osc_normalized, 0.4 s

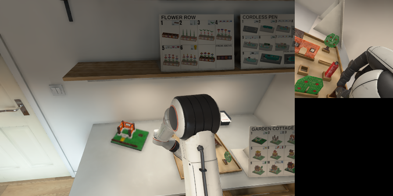R 470 -164 56, -4 -27 -96, -34 -90 27, 0, tips 27 69 172, 31 89 176, 8 44 140, -13 47 96, -28 49 86. Base. Camera 30 149 824, 84 -7 -54, -9 -100 0

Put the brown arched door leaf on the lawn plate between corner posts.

[-0.003, -0.003, -0.001, -0.001, 0.001, -0.014, 1.00, -0.043, 0.059, -0.029, 0.002, -0.012, -0.001, -0.003, -0.002, -0.011, 0.000, 0.000, 0.000, 0.000, 0.000, 0.000, 0.000, 0.000, 0.000]
